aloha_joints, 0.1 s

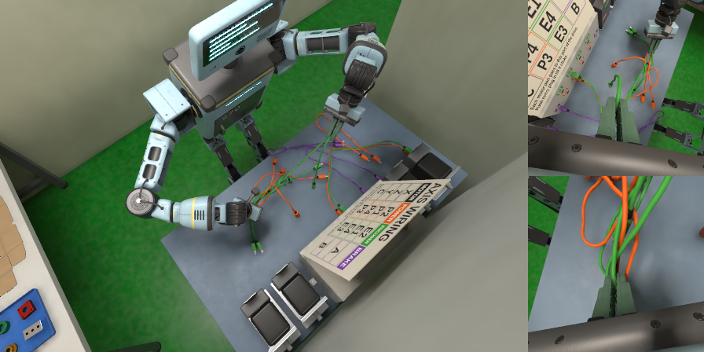R joints 97 57 -88 108 106 -71 -69, 424 -208 77, -20 43 -88, 91 41 0, 5. L joints 131 35 -79 91 115 -84 -17, 511 89 388, 10 -46 -88, -98 -21 0, 4. Torso joints 444. Base. Camera 807 -381 1198, -37 23 -90, 64 76 -7
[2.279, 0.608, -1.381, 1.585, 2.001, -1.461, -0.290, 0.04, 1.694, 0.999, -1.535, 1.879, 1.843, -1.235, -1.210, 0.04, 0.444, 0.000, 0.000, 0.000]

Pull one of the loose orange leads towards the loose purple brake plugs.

[2.290, 0.616, -1.369, 1.550, 2.011, -1.498, -0.320, 0.00, 1.702, 1.013, -1.529, 1.897, 1.846, -1.248, -1.201, 0.00, 0.444, 0.000, 0.000, 0.000]
